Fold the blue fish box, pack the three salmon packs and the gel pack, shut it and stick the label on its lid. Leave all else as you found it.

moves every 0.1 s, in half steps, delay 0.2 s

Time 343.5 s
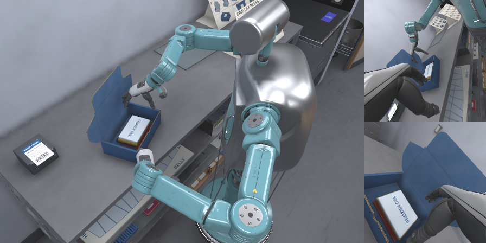C547 R458724482495600505400495503096t515488623i521605624m504605626e507682552 L473718397489597520520522405064t515493625i521414625m505414625e542679334

R524466579511442505500e571476600 L484480586491512512500
R517470584509442506500e579478594 L484480586491512512500
R509474590509442506500 L484480586490512510500e427506549
R504480596511442505500 L483482585490512510500
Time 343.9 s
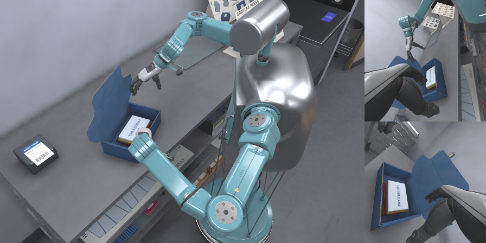C547 R465715500486599510411492455096t515488623i521605624m504605626e520677574 L468713418482597513509515402064t515493625i521414625m505414625e528685341

R499480600512442506500 L483480585491514512500
R499482600512442506500 L484482583491514512500
R499482600512442506500 L484480583490512510500
R501482599512440506500 L485480581490510510500
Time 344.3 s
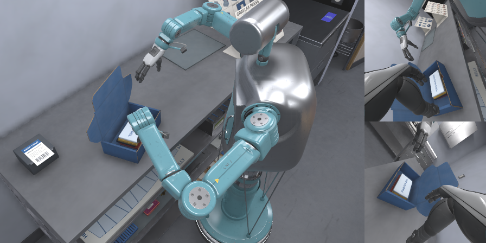C547 R466710520478597510438493422096t515488623i521605624m504605626e537674589 L465709436476597508498508400064t515493625i521414625m505414625e512686353

R501482599512440506500 L487484574493510510500
R501484589511446505500 L489486563494510509500
R500486574509454506500 L491488552495508506500
R501490552507466502500 L492492536496504505500
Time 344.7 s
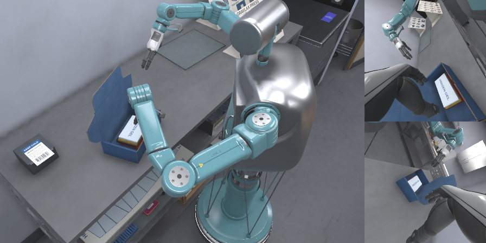C547 R466705542469595506477499403096t515488623i521605624m504605626e545675594 L461705453469595504489500401064t515493625i521414625m505414625e500684368

R501496524
R500500503503496500500
R500500497
hold
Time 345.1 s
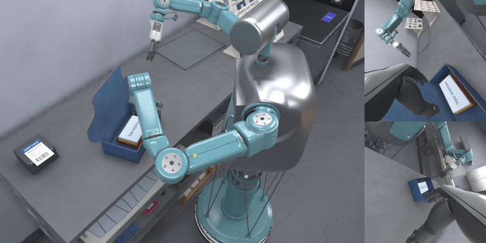C547 R466703553466594501502502400096t515488623i521605624m504605626e544675593 L459703461466594502486497401064t515493625i521414625m505414625e495682376

hold
B501505497
L500500500 B502515492
B503527487
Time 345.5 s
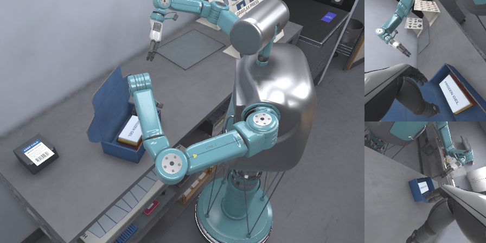C547 R466703553466594502502503400096t515488623i521605624m504605626e544675593 L459703461466594502486497401064t515493625i521414625m505414625e496682375

B504538482
B506547477
B507554473
B508559470
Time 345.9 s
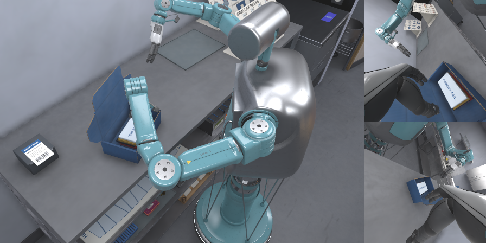C547 R467703547466594503498503400096t515488623i521605624m504605626e546675584 L457703455466594503482497402064t515493625i521414625m505414625e490682368

B509562469
B509563469
B509561469
B508557471
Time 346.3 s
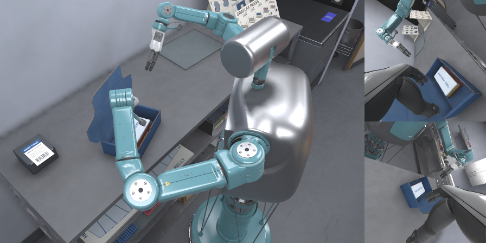C547 R468703534466594506490503401096t515488623i521605624m504605626e550675562 L451703443466594506474497403064t515493625i521414625m505414625e475682352

B507552474
B506544478
B504535482
B503524488
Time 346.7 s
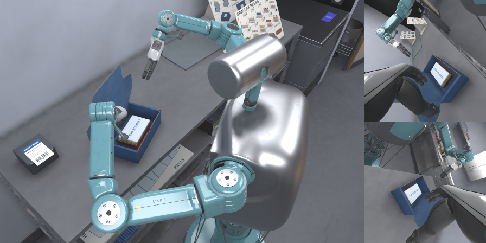C547 R467703517467594510480503402096t515488623i521605624m504605626e552675539 L441703428467594510465497407064t515493625i521414625m505414625e458682337

B502513493
hold
hold
hold
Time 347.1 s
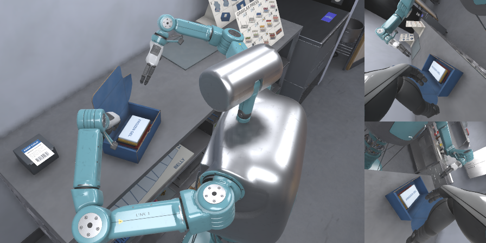C547 R467703510468594511476503403096t515488623i521605624m504605626e553675529 L437703423467594511461497408064t515493625i521414625m505414625e450682331

hold
hold
hold
hold
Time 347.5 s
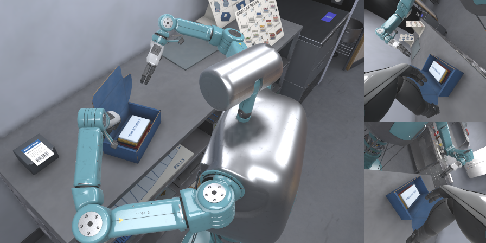C547 R467703511468594511476503403096t515488623i521605624m504605626e553675529 L437703423467594511461497408064t515493625i521414625m505414625e450682331

hold
hold
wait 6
R473496499509484502500t500509501i500492501m500497499 L481496521495516506500
R446494497516468505500t500514501i500486501m500491499 L460494540489532514500
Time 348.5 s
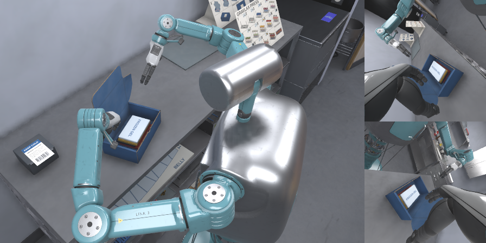C547 R467703511468594511476503403096t515488623i521605624m504605626e553675529 L437703423467594511461497408064t515493625i521414625m505414625e450682331

R426494497521458506500t500516501i500485501m500488500 L445494553486542517500
R423492497525456507500t500512500i500489500m500487500 L443492555485546519500
R431490496522458508500t500506500m500489500 L451490551488542518500
R444492496519466505500t500503500m500495500 L462490541489534517500
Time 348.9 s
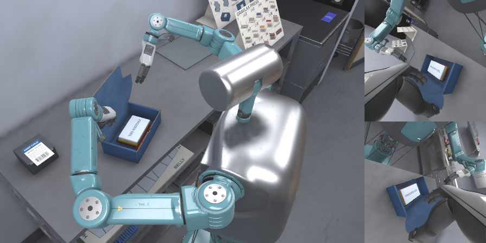C547 R457702510463592513495512401079t515501624i521592625m504597625e540674525 L430702430462592512444487418064t515493625i521414625m505414625e449679343

R466496498512480504500m500497500 L476494524494520511500
L491498508
hold
hold
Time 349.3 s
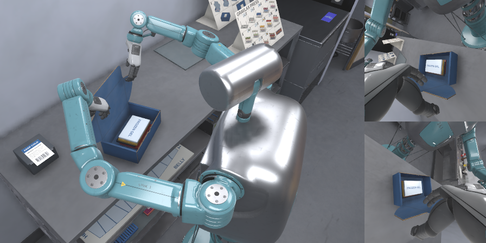C547 R445701510456588515519525405065t515507624i521586625m504588625e524670517 L421701439456589515427475436064t515493625i521414625m505414625e451673359

hold
hold
hold
R500500503
hold
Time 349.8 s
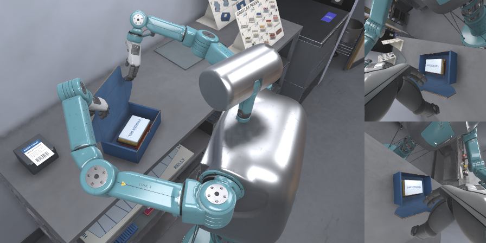C547 R445700510455588515519526405065t515507624i521586625m504587625e524670517 L421701439456588515427475436064t515493625i521414625m505414625e450673359

hold
hold
R495524491501500498500t500505500i500494500m500495500 L500522510499502502500t500496500i500506500m500505500
R490546487501498498500 L501546518
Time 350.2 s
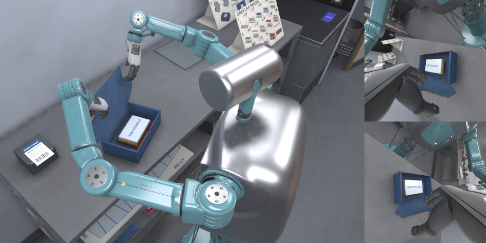C547 R445701510455588515519526405065t515507624i521586625m504587625e524670517 L421701439456588515427475436064t515493625i521414625m505414625e450673359

R492554494501496498500t500505500i500494500m500495500e500516500 L500554513497502500500i500506500m500505500
R499548502t500504500i500495500m500495500e505516504 L499550502t500497500i500505500m500505500
R503540503499502502500t500504500i500495500m500495500 L499540494500500500500t500497500i500505500m500505500
R503530503496506502500t500504500i500495500m500495500 L499530494504494498500t500496500i500505500m500505500
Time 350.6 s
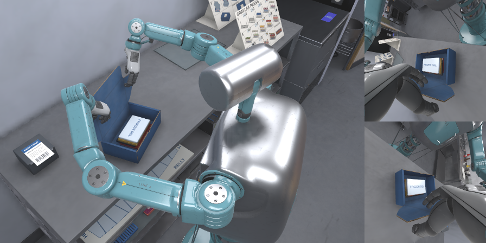C547 R443708509456588515521526406055t515511624i521581625m504582625e524673517 L421708441456588515427474437056t515489625i521419625m505418625e451677360

R506516502490520502500t500504500i500495500m500495500 L502518494511480496500i500505500m500505500
R510506500485534506500t500499500i500495500m500495500 L508506493518466494500t500501500i500504500m500505500e493520451
R514502498480542509500i500496500 L513500493521458493500i500504500m499505500
R517498498476546511500i500496500m500495500 L516496493523454493500i500504501m499506500
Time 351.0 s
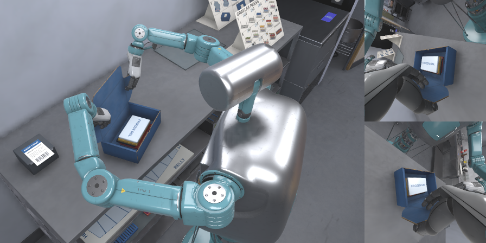C547 R444715509456588515510522403045t514516624i521574625m504577625e527677519 L421715440456588515433478429046t514486625i521426625m505424626e450682356

R519496495475550516500i500496500m500494500 L518496494526452493500i500504500m500501499
R520496491478550521500i500496500m499499499e586512530 L522496495528452494500i500505500m500501499
R527500483487532526500i500496500e585508525 L530498498520466498500t502499500i500506500
R530504475497512526500i500496500e576506517 L537502504510486503500
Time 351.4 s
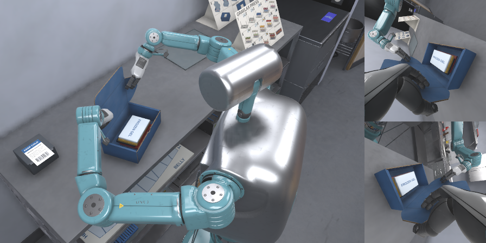C547 R448715508453587516475505403046t514512624i521569625m505577627e541681525 L425714439455588515461495408046t513489625i521430626m504425626e450687345

R528508471504504527500i500496500 L537506512503496505500i500505500
R522510469507500529500t501502500i500496500 L533508513502500507500t501498500i500506500
R517514470511500532500i500496500 L529510515502500507500i500506500
R510516475512500533500i500495500 L523512519502500507500i500506500
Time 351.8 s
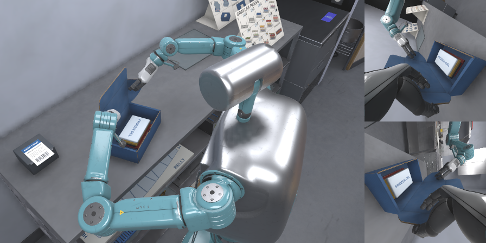C547 R453715504441578521465498406044t514511624i521565625m504576625e557683529 L431715439452586516471502404046t514492624i521436626m504425625e450690340

R505514478511500532500i500495500 L516512518502500507500t501497500i500506500
R504514483510500529500i500495500 L512510514502502507500i500506500
R503512487508500525500i500495500 L508508512501502506500t500498500i500507500
R500508487505498519500i500495500 L507508511499500504500t500491500i500504498m500502500
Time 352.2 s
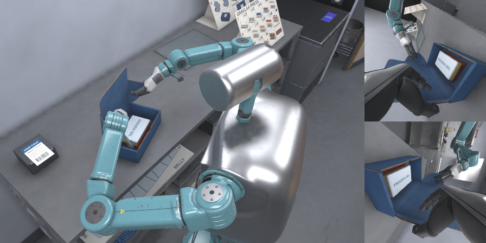C547 R455717498423557527466498406041t514511624i521559625m504576625e566685530 L436717443447583518471502404042t515492624i521444626m504425625e451692342

R498504490i500495500 L502506510500500503500t501479498i500510495m500506499
R498502493502500504500t501503500i500497500 L501502508t502469494i499514491m500509497
Rt502514499i499494497m500497499 L501500506t502471494i499513493m500509497
Rt503526496i499488494m501493498 Lt502475493i499511496m500511498
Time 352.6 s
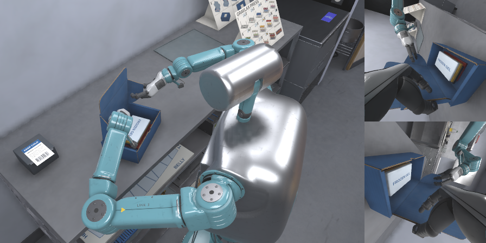C547 R455718496416547528467497406039t514511624i521554626m504576625e568686530 L437718445444581519471502404032t515486624i521451624m504428625e451693343

Rt503533493i499485492m501490498 Li499512497
Rt502525493 Lt502481494i499515494m500507499
Rt502520494i499488496m500491499 Lt502478493i498515492m500507499
Ri500487495m500493499 Lt502475491m500507499
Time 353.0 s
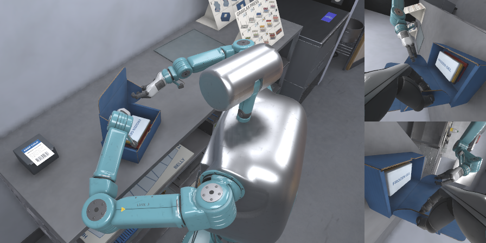C547 R455718495416547528467497406010t516530622i519543621m505568623e568687530 L438718445444581519470502404006t516470623i520458623m504441622e451693344

Rt502520494i500484493m500493499 Lt502473490m500506499
R498502499t502523492m500494499 Lt503473490m500504499
R499506492500500503500t502525491m500495500 L506506505502500504500
R501510483502500507500t503527490m500495500 L512508507502500510500
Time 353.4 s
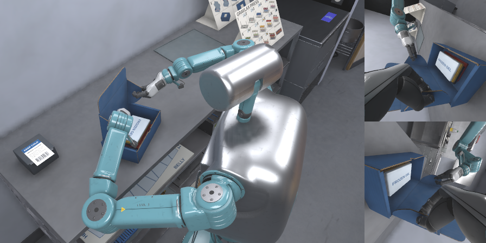C547 R455718495416547528467497406006t516530623i520542622m505559622e568687530 L438718445444581519471502404002t516470623i520459622m504448621e451693344

R507514485504500514500i498485491 L516514503503500515500
R512518489507500521500 L518518499507500521500t502475491i497516491
R516524493508500525500 L522524495508500525500
R518528491509498528500 L522528495509500528500
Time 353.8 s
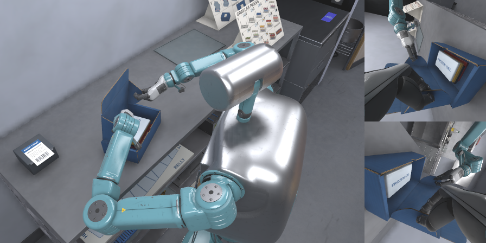C547 R456719493413539530466497406002t516531623i520543623m505554622e570690529 L440719446437575521471502404001t516470623i521458623m504450621e452695344

R518530491510498529500e539574470 L522530495509502530500
R516532493510500529500e541584459 L521532493511502532500
R517534495509500530500t502525491i497482490 L518534494511500532500
R516536500510500529500 L518536494511500532500
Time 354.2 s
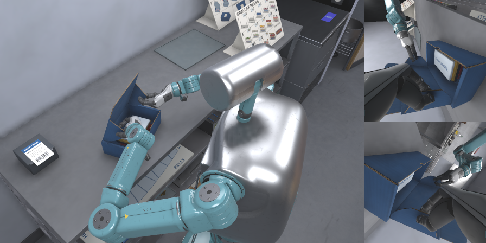C547 R460724491407519531468496405002t516532623i521544623m505553622e577702525 L444723444423559526470502405001t516470623i521459622m504450621e454703341

R513534503510502526500 L515534494509500528500
R509530505508502522500 L509528495507500523500
R505522504507500516500 L505520497506502518500
R503516503504500511500 L504516498504502511500e508512493
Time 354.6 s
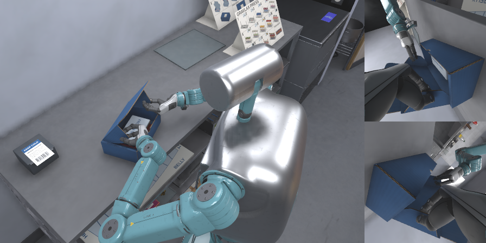C547 R463729490405498532468496405002t516532624i521544623m505553622e586720513 L447729443413539529470503405001t516470623i521458622m504450621e460714338

R500510503 L501510498501500506500
hold
L499502502t503475491i497517490m500500501
hold
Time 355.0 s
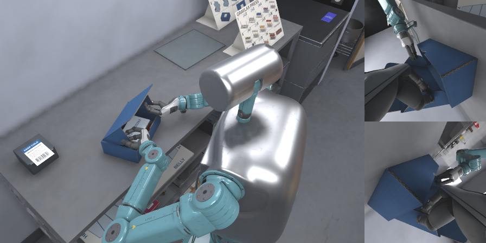C547 R464731491406491532469496405002t516532624i521544623m505553622e588726507 L448731442410532530469503405001t516470623i521458623m504450621e462717336

Lt502482495i498513493
Lt501493499i499504498m500500499
Rt503524491i497481489 Lt500501500i500499500
Lm500498500
Lt500501499i501498501m500497500
Lt500501499i501498501m500496500
Lt500504499i501492501m500493501
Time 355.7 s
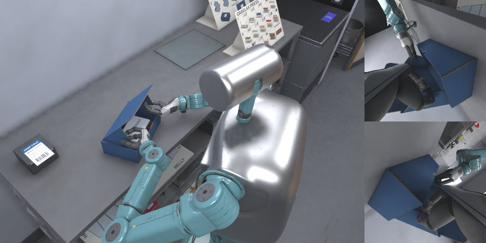C547 R464731491406491532469496405002t516532624i521544623m505553622e588726507 L448731442410532530469503405005t516473624i520457623m504449621e462717337

Lt500506500i500484501m500489503
Li500482502m500490504
Lt500501501i500484501m500493503
L503498500t500497501m500496502
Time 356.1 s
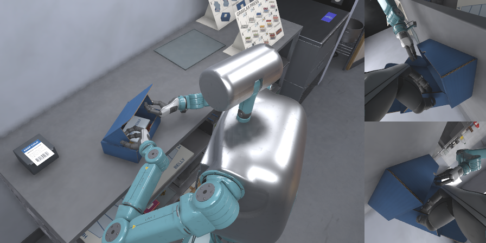C547 R464731491406491532469496405002t516532624i521544623m505553622e588726507 L448731443410532530469503405016t515477623i521451624m504442622e462717337

L519492492t500495501i500496500
L539484483500500497500t500495500
L544466471498504483500i500499500
L533452462496508466500t500497500
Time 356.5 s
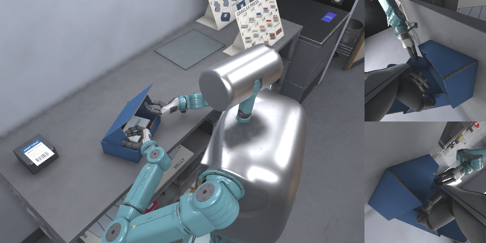C547 R464731491406491532469496405002t516532624i521544623m505553622e588726507 L451730441410532530469503405026t515476625i521435625m504434625e462717337

L513448459495512455500
L499448460496514448500
L492446463495514445500
L489444466495514445500
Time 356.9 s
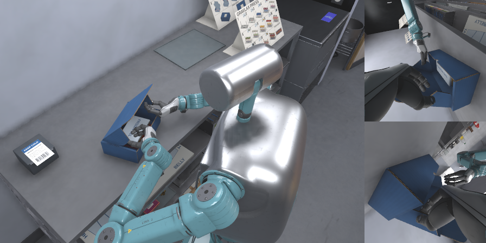C547 R464731491406491532469496405002t516532624i521544623m505553622e588726507 L457721434424555535464509407024t516473624i521434625m504434625e459710331

L489440476497512443500
Ri497480488 L490436490499512443500
L495428516504512444500
L500422538507510444500
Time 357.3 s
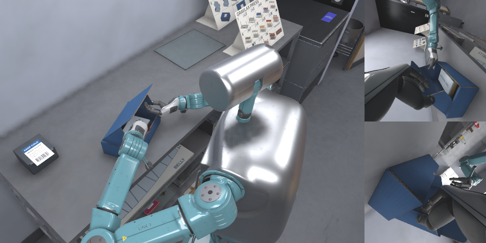C547 R464731491406491532469496405002t516532624i521544623m505553622e588726507 L457711428451578538461520410023t516472625i521434625m504434625e455693320

L505422555508508445500
L507428565509508448500
L509452579507506459500e488492582
L510478593505502471500e493496589
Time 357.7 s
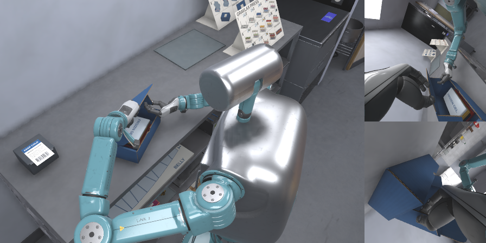C547 R464731491406491532469496405002t516532624i521543623m505553622e588726507 L458694437494589545468541414023t516472625i521434625m504434625e451687327

L509498600503500480500e499502594
L508510602503500484500e504506593
L508514602502500488500
L508514599503498490500
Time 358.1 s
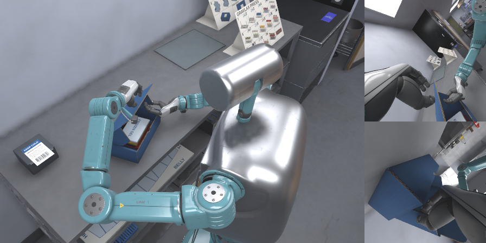C547 R464731491406491532469496405002t516532624i521543623m505553622e588726507 L461689457514587547475549417023t516472625i521434625m504434625e450686346

L509512592502498491500
L508516576502498491500
L516522541
L525528507
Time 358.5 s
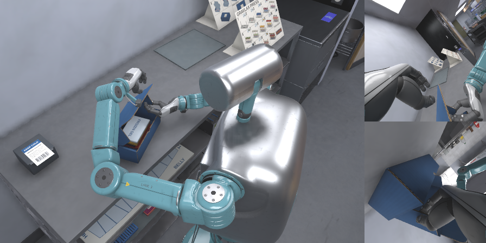C547 R464731491406491532469496405002t516532624i521543623m505553622e588726507 L463691475520585548479552417023t516472625i521434625m504434625e453687366

L529528490502500510500
L527530488505500517500
L529534490507500521500e494508475
R497498500502500501500 L528540491507500523500t500502500e494508475
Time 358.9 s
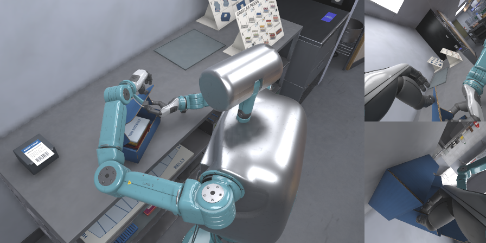C547 R464732491406491532469496405002t516532624i521543623m505553622e588726507 L469697480518585550479553418022t515471624i521434625m504434625e455690369

L525546492508500525500t501504500
R498494499 L518554494507500526500t502505501
L510554498509500528500t502507502
L503552500509500528500t502508502
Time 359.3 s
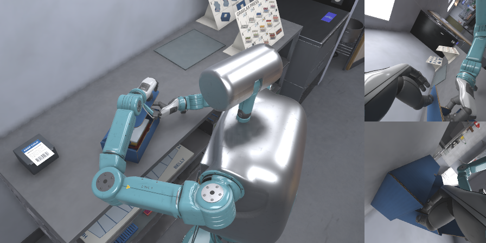C547 R464733491406491532468496405002t517532624i521543623m505553622e588726507 L473703478505584554471553420019t514468623i521434625m504434625e454692364

L497546500507502526500t502508502
L494540501507500523500t502508502
L492532501506500518500t502508502
L492526501503500512500t502508501
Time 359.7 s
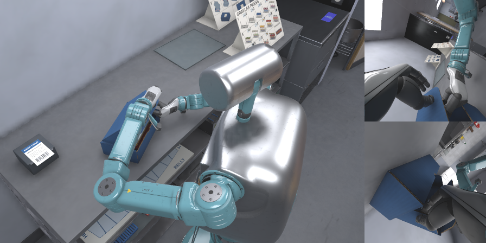C547 R464732491406490532468496405002t517532624i521543623m505553622e588726507 L473712478489580559460551424021t515470624i521434625m504434625e455697362

L492518501501500508500t502508501
hold
hold
Rt502523491i497479487 Lt500507501
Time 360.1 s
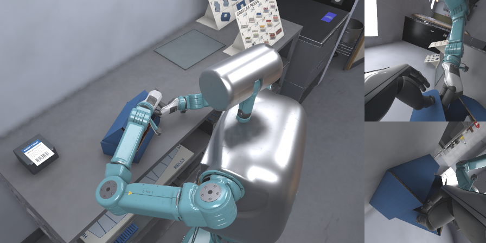C547 R464732491406490532469496405002t517532624i521543623m505553622e588726507 L472717479481576562454549426024t516473624i521434625m504434625e456700361

Rt501517495i498484491 L496504499498498499500
Rt501506499i499495498 L497498497498498493500
Rt500499500i500501500m500501500 L497490495496496489500t499506501
Rm500502500 L499482494496496486500
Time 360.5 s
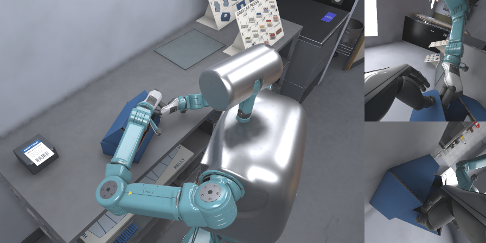C547 R464732491406490532469496405003t516531624i520543623m505553622e588726507 L472717479481576562455550426025t516474624i521434625m504434625e456700361

Rt500499499i501502501m500503500 L501482496496498486500
Rt501500499i501505502m500503500e503508490 L498490499496500492500t498504501
Rt501497499i501511502m500507501e504516483 Lt498503501
Rt500495500i500518502m500510502e503518480 Lt497502500
